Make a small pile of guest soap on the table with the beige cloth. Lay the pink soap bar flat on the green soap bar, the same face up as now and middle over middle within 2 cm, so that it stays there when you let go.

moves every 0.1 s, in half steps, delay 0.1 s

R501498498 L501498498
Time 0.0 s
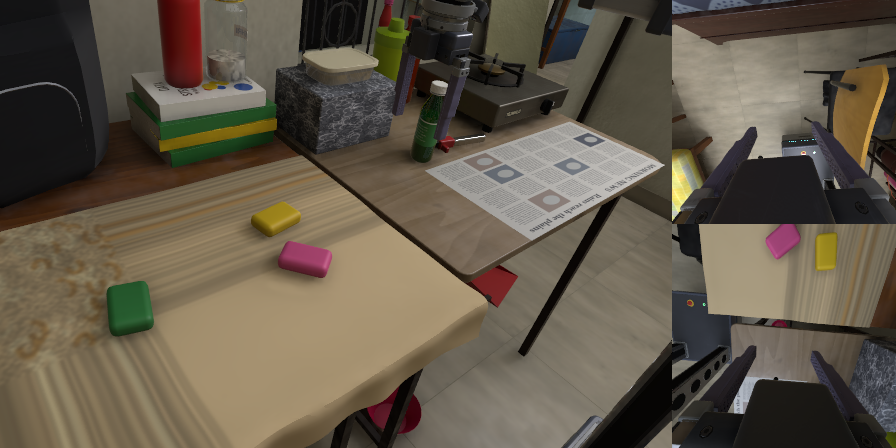C538 R541576420500600500438500578080e562513406 L551575171500600500438500578080e571513186

R492498492500506500500
R479498478500514500500
R453498452500532500500
R424498423500550500500
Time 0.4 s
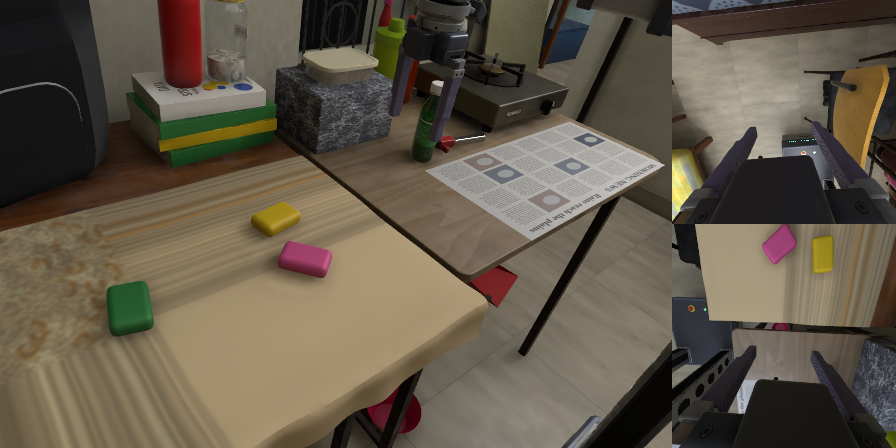C538 R539576417500600500443500582080e561513405 L551575170500600500438500578080e571513186

R404498405500562500500
R397498397500568500500
R397498397499570502500 L502498501
R397498397499570502500
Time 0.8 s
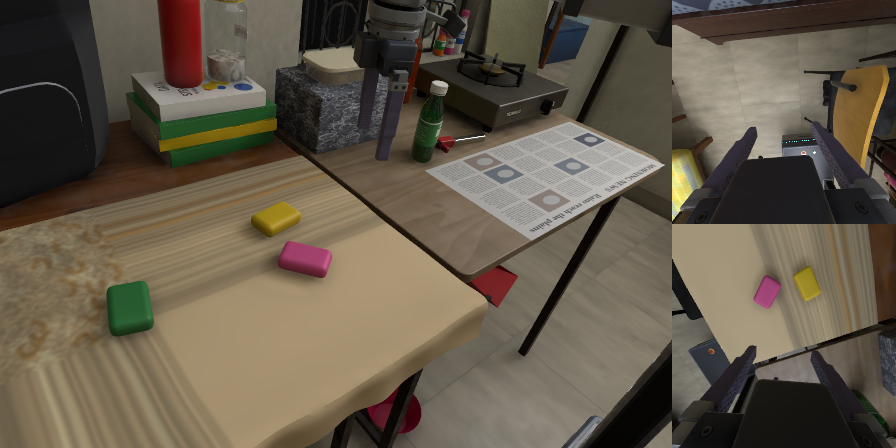C538 R520576398501600501482500598080e545513391 L551575170500600500438500578080e571513186

R414498414499558502500
R442498441498540499500
R469498469498522501500
R489498487499510502500
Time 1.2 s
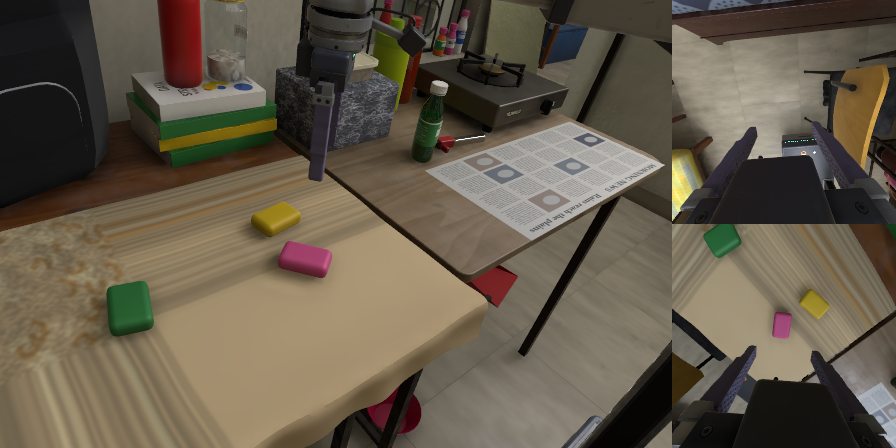C538 R504576383501600500518500598080e529513378 L551576171500600500438500578080e571513186

hold
hold
hold
L500500500
R500506500e497508503 L500506500e500508500
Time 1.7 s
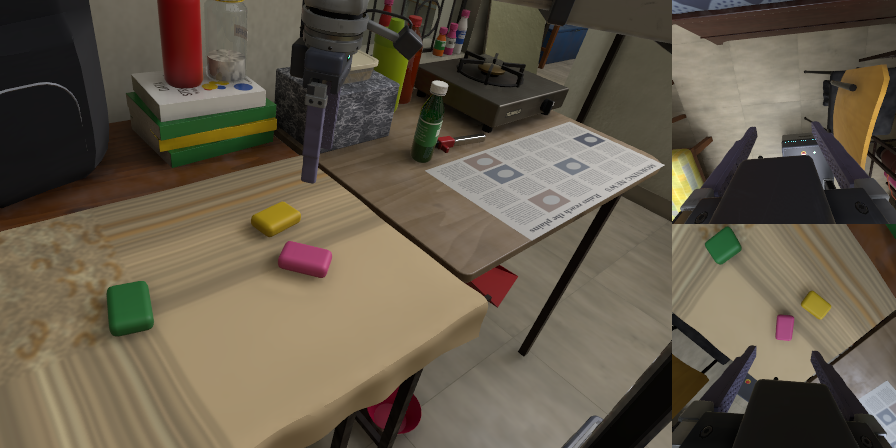C538 R504576382500600500520500598080e528513377 L551576171500600500438500578080e571513186

R500518500e498522501 L502520501e500522500
R500534500e498536501 L502534499e500536500
R502548501e499544502 L502548499e500544500
R502558501e499548502 L501560498e500548500
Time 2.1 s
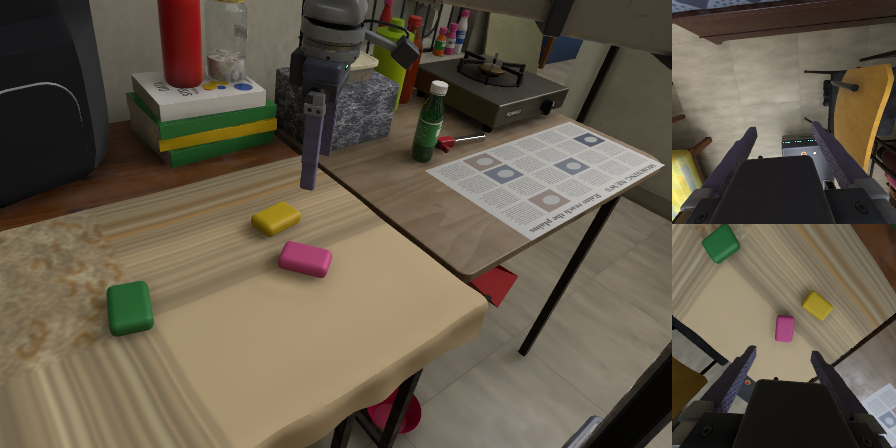C538 R503579382500600500520500598080e528516377 L551579171500600500438500578080e571516186

R502558499e499548502 L500558500e500548500
R501558498e498548501 L500560500e500548500
R501560498e498548501 L502560501e500548500
R500560500e498548501 L502560501e500548500
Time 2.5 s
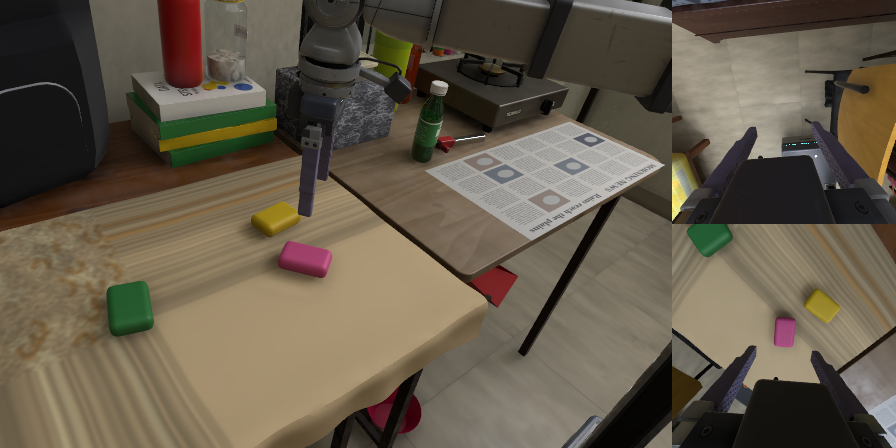C538 R504589382500600500520500598080e528527377 L551589170500600500438500578080e571527186

R502560501e499548502 L502560501e500548500
R502558501e499548502 L500558500e500548500
R502558499e499548502 L500560500e500548500
R501558498e499548502 L502558499e500548500
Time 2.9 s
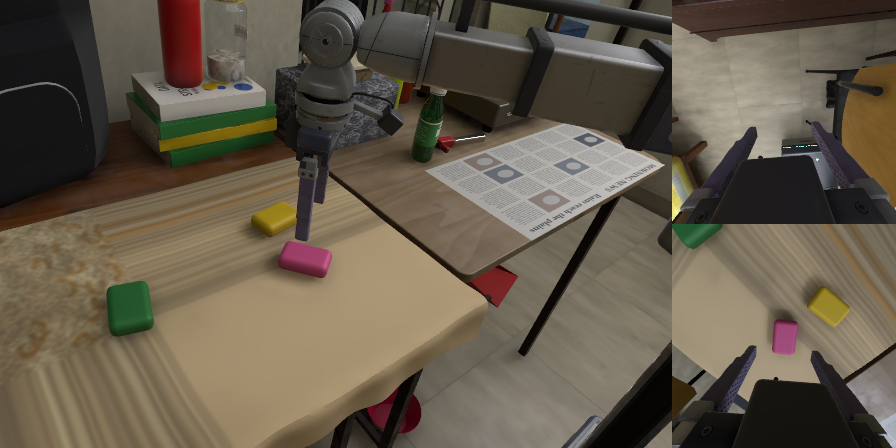C538 R504599382500600500520500598080e528537377 L551599171500600500438500578080e571537186

R501552498e498548501 L502552499e500548500
R500538500e498540501 L502538499e500540500
R502518501e499522502 L500520500e500522500
R502502501
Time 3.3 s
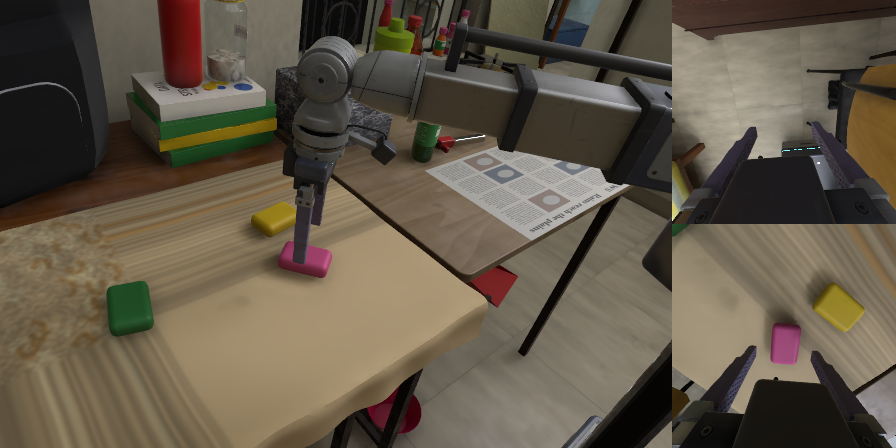C538 R503609382500600500520500598080e528546377 L551609170500600500438500578080e571546186

hold
hold
hold
R500502500 L502502501
R502514501e499516502 L502514501e500516500
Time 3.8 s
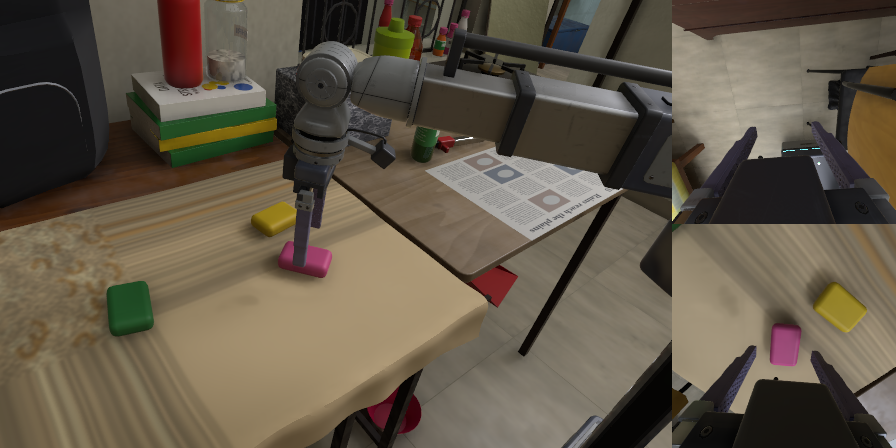C538 R504609382500600500520500598080e528547377 L551609171500600500438500578080e571547186

R502530501e499532502 L502532499e500532500
R502542499e499544502 L501542498e501544498
R501540498e498544501 L501542498e500544500
R501528498e498530501 L500528500e500530500
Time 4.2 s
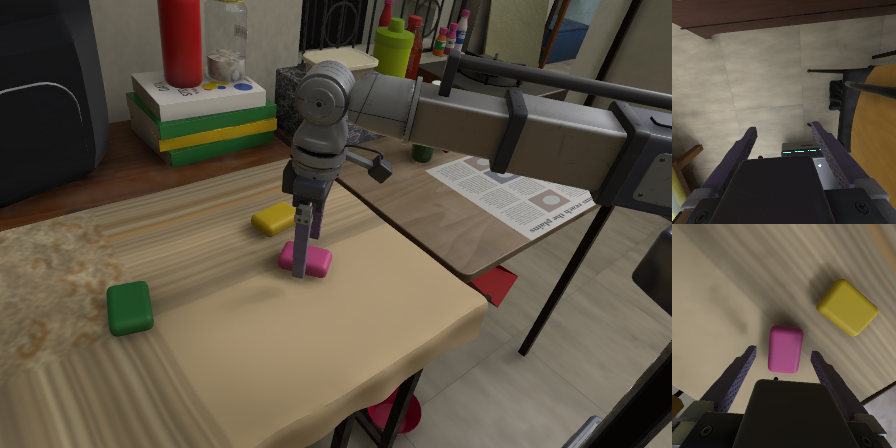C538 R504616382500600500520500598080e528552377 L551616170500600500438500578080e571552186

hold
hold
hold
R502498501500500500460
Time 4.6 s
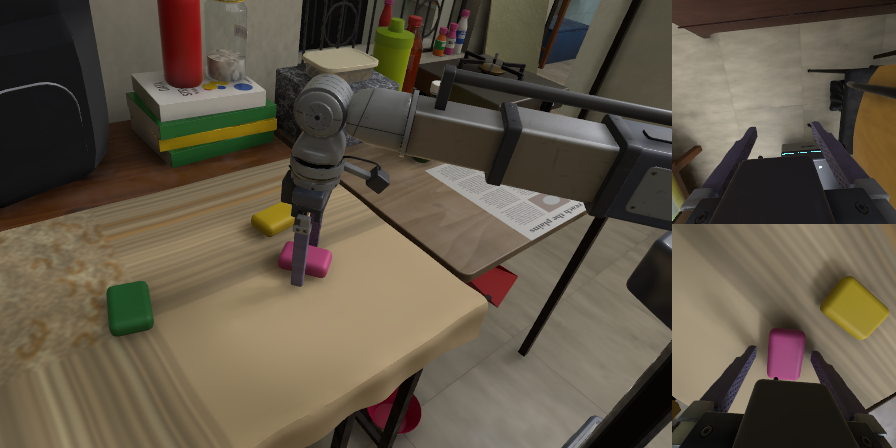C538 R504619382500600500520500598080e528556377 L551619171500600500438500578080e571556186

R500498500500500500460
R500498500500500500460
R500498500500500500461
hold
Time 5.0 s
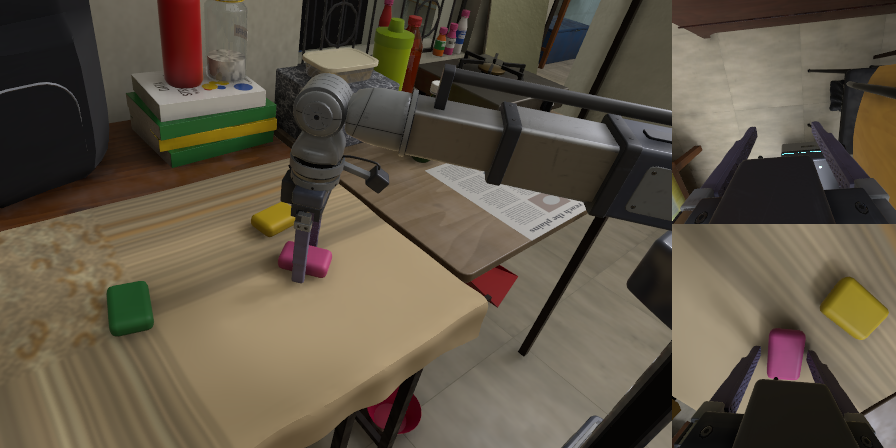C538 R503619382500600500520500598063e528556377 L551619171500600500438500578080e571556186

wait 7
R502498499
hold
hold
hold
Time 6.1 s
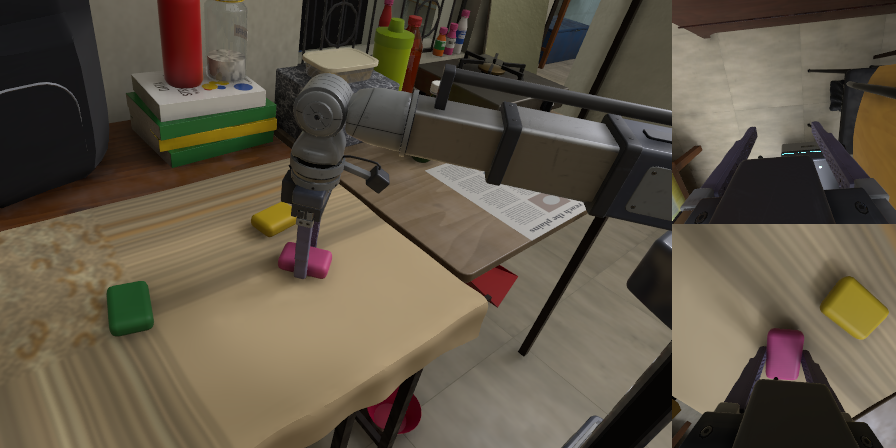C538 R504619382500600500520500598049e528556377 L551619171500600500438500578080e571556186

R502494501 L502496501
R502482501e499486502 L502484501e500486500
R502466501e499468502 L502466501e500468500
R502450499e500456500 L501452498e500456500
R501446498e500452500 L501448498e500452500
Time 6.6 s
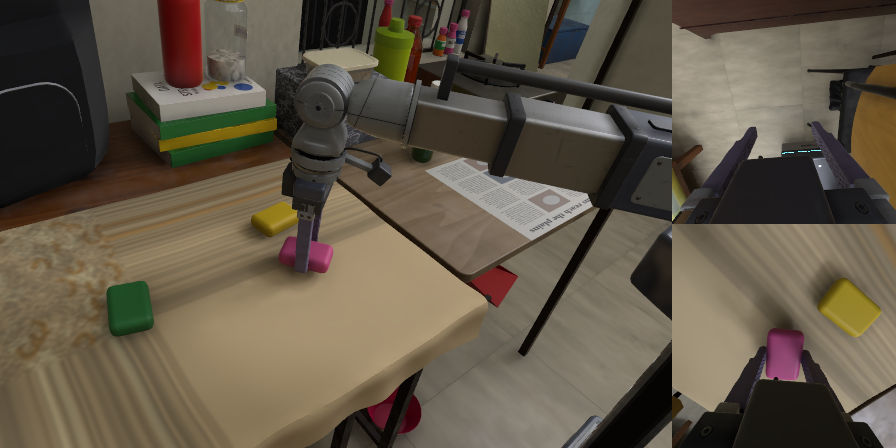C538 R504615382500600500520500598049e528553377 L551615171500600500438500578080e571553186

R501452498e498456499 L501454498e500456500
R500466500e499470502 L502468501e502470501
R502486501
hold
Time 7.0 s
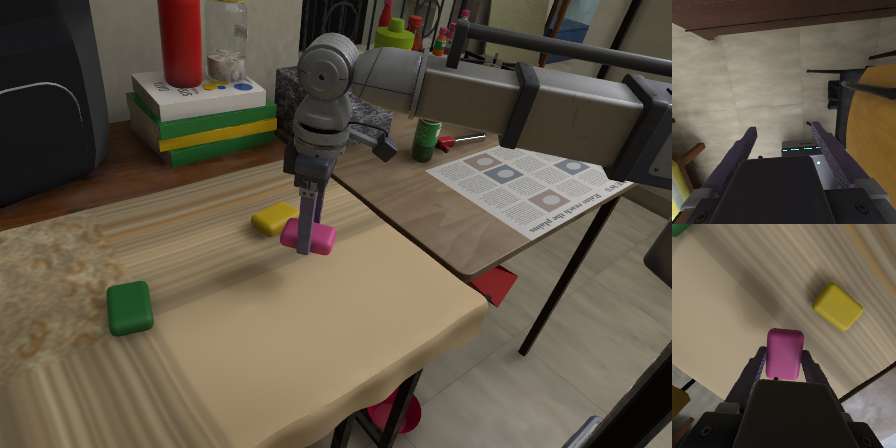C538 R504607382500600500520500598049e528544377 L551607171500600500438500578080e571544186

hold
R489498493500506500500
R475498485500512500500
R450498470500526500500
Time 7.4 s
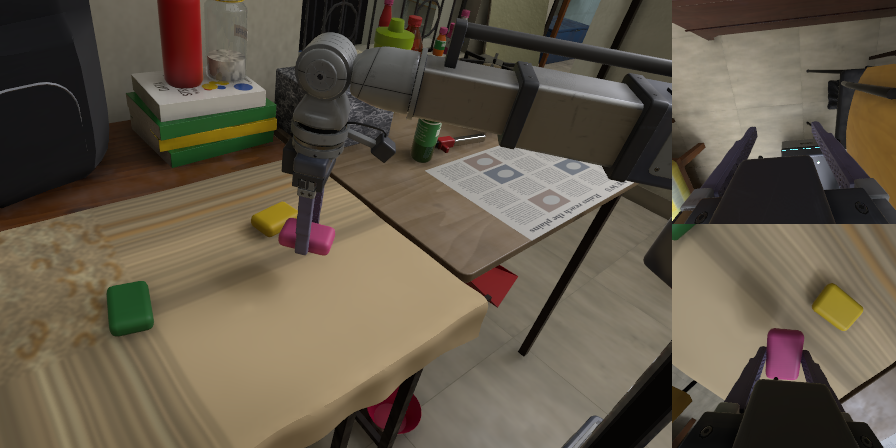C538 R502607381500600500522500598049e528544377 L551607171500600500438500578080e571544186

R428498460500538500500
R410498449500546500500
R401498444499550502500
R400498442499552502500
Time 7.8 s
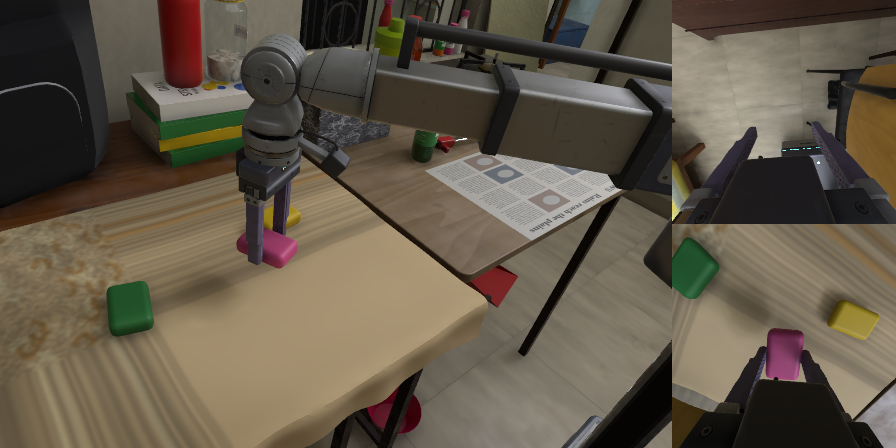C538 R488607373501600500547499588049e514544371 L551607171500600500438500578080e571544186

R398498441499552502500
R400498442498552499500
R400496442498552501500
R407496446499550502500
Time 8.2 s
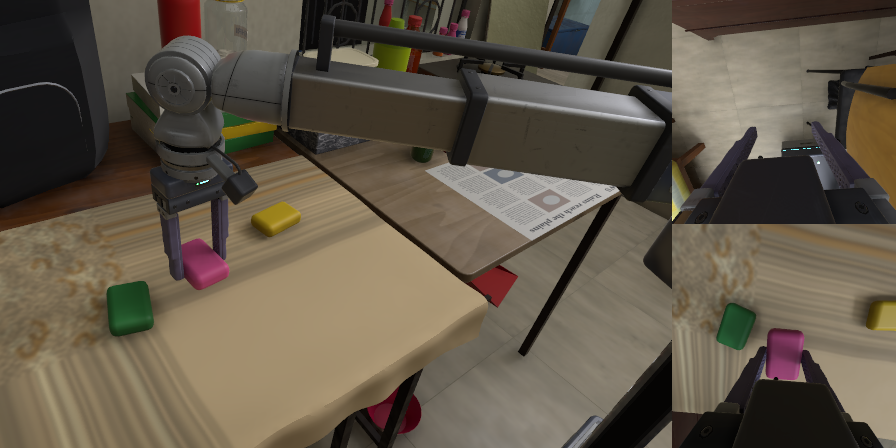C538 R467607361501600500575500566049e494544361 L551607171500600500438500578080e571544186

R416496450500544500500
R438496462500532500500
R461496477499520502500
R484496489499510502500
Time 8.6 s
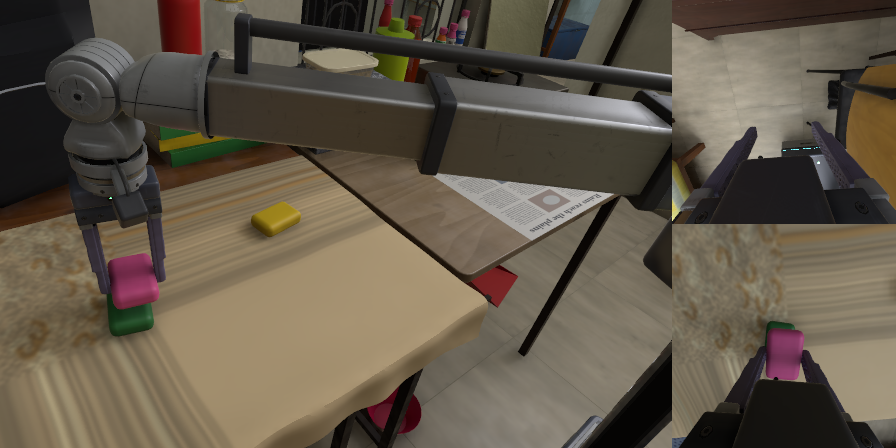C538 R452607352501600500590499543049e477544353 L551607171500600500438500578080e571544186

hold
hold
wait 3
R504496501
hold
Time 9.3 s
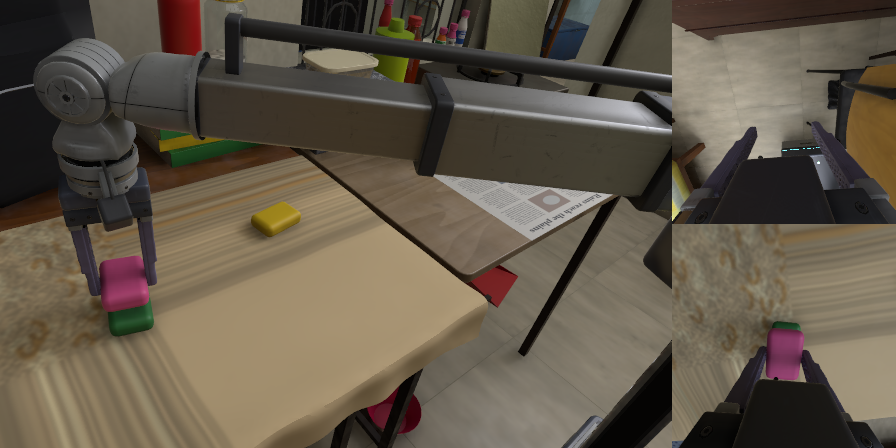C538 R450607351500600500591500541049e475544352 L551607171500600500438500578080e571544186

hold
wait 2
R502506501e498510499 L502508501e500510500
R502520501e498524499 L502520501e500524500
R500530500e498534499 L502532499e500534500
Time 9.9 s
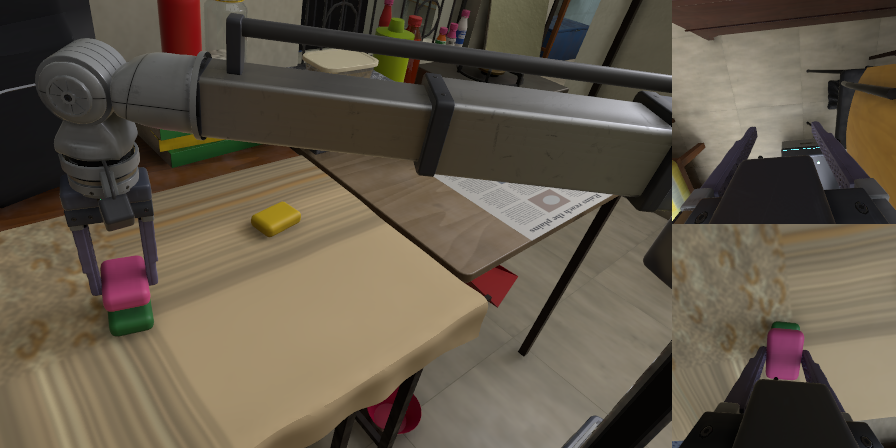C538 R451608352500600500591500541049e476545352 L551607171500600500438500578080e571545186

R500524500e498528499 L501526498e500528500
hold
L502500501
hold
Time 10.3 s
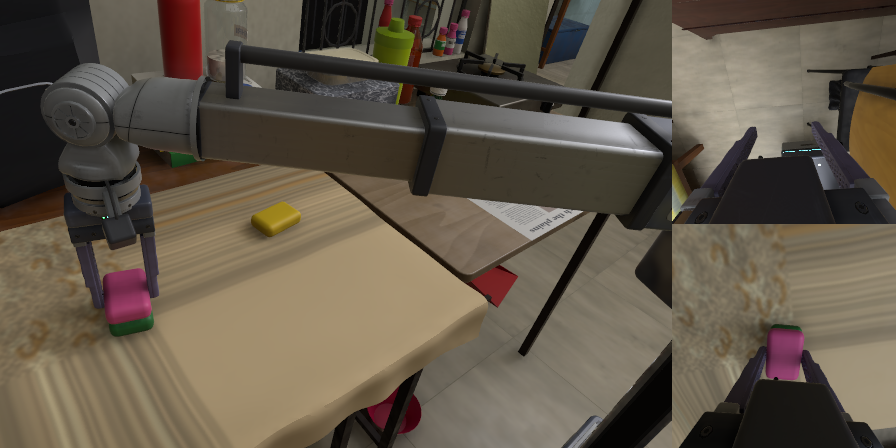C538 R450613352500600500591500541049e475550352 L551613170500600500438500578080e571550186

hold
hold
R502498501500502500531
hold
R502498501500500500500
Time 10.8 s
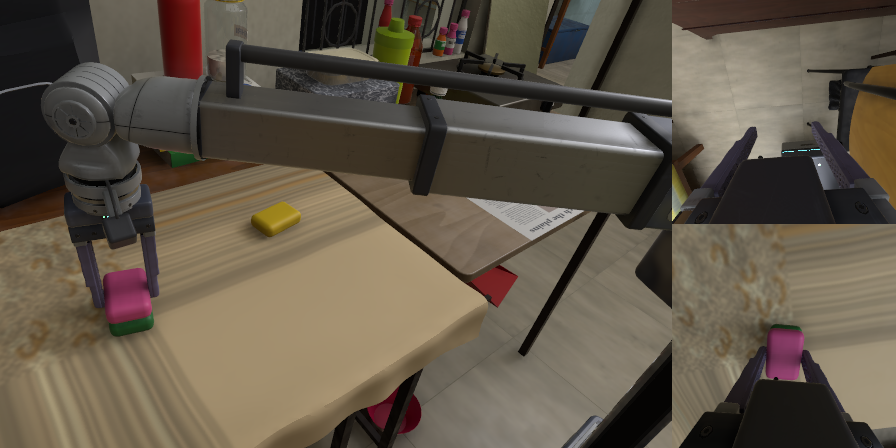C538 R450613352500600500591500540049e476550352 L551613171500600500438500578080e571550186

hold
hold
R502496499
hold
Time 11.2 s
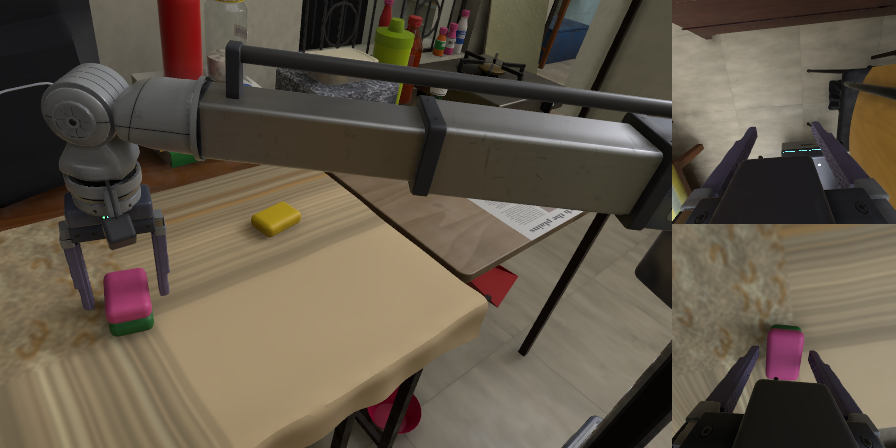C538 R450613352500600500591500540077e476550352 L551613171500600500438500578080e571550186

hold
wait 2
R502494501 L502496501
R502484501e500488500 L502486501e500488500
R502470501e500472500 L502470501e500472500
